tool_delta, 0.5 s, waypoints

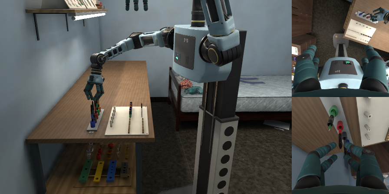R -298 474 1261, -12 93 -33, 94 0 -35, 18, tips 18 -17 132, 19 17 131, -19 16 131, -19 -16 131. L -39 -6 1007, 0 100 0, -32 0 95, 112, tips 19 66 131, 19 -66 131, -19 -66 131, -19 66 131. Base. Camera 614, 0 35 94, 100 0 0

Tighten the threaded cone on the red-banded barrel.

R509515495443500355501t500500500i500501500m500500500r500500500 L500500500500500500500
